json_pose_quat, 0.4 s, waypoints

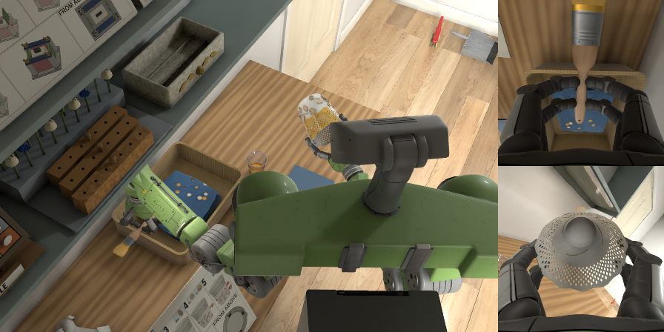R 661 -33 287, 90 42 14, 27 -77 58, 112, tips 18 -64 147, 18 64 147, -18 64 147, -18 -62 147. L 382 528 154, 0 -1 -100, 51 86 -1, 5, tips 19 12 130, 18 -9 130, -18 -13 131, -18 14 130. Base. Camera -527 263 1606, 62 -3 -78, 0 -100 3
{"right": {"position": [0.661, -0.033, 0.287], "rotation": [0.070, 0.567, 0.330, 0.752], "gripper": 0.112, "thumb": [0.018, -0.064, 0.147], "index": [0.018, 0.064, 0.147], "middle": [-0.018, 0.064, 0.147], "ring": [-0.018, -0.062, 0.147]}, "left": {"position": [0.382, 0.528, 0.154], "rotation": [0.000, -0.262, -0.965, 0.004], "gripper": 0.005, "thumb": [0.019, 0.012, 0.130], "index": [0.018, -0.009, 0.130], "middle": [-0.018, -0.013, 0.131], "ring": [-0.018, 0.014, 0.130]}, "base": [0.000, 0.000, 0.000]}

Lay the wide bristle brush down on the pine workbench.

{"right": {"position": [0.661, -0.034, 0.288], "rotation": [0.070, 0.565, 0.329, 0.753], "gripper": 0.097, "thumb": [0.017, -0.038, 0.150], "index": [0.020, 0.022, 0.148], "middle": [-0.016, 0.022, 0.148], "ring": [-0.017, -0.026, 0.148]}, "left": {"position": [0.318, 0.617, 0.128], "rotation": [0.001, -0.262, -0.965, -0.001], "gripper": 0.000, "thumb": [0.019, 0.006, 0.126], "index": [0.017, 0.003, 0.123], "middle": [-0.019, 0.003, 0.119], "ring": [-0.019, 0.000, 0.123]}}
